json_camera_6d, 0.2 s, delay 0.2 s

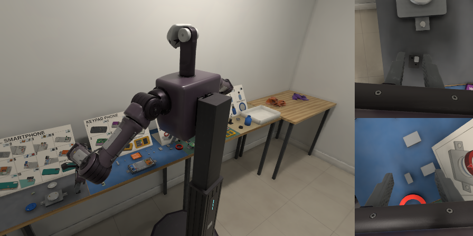R -47 162 1430, -43 84 32, -23 -45 86, 63. L -550 382 1057, -38 89 27, -41 -42 81, 26. Base. Camera 1667, 2 -89 -45
{"right": {"position": [-0.047, 0.162, 1.430], "rotation": [-0.872, -0.296, -0.389, -0.233, -0.447, 0.864], "gripper": 0.063}, "left": {"position": [-0.550, 0.382, 1.057], "rotation": [-0.831, -0.193, -0.522, -0.411, -0.420, 0.809], "gripper": 0.026}, "base": [0.000, 0.000, 0.000]}

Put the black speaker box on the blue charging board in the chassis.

{"right": {"position": [-0.048, 0.162, 1.430], "rotation": [-0.872, -0.296, -0.389, -0.233, -0.447, 0.864], "gripper": 0.063}, "left": {"position": [-0.551, 0.391, 1.062], "rotation": [-0.831, -0.193, -0.521, -0.410, -0.420, 0.809], "gripper": 0.026}, "base": [0.000, 0.000, 0.000]}
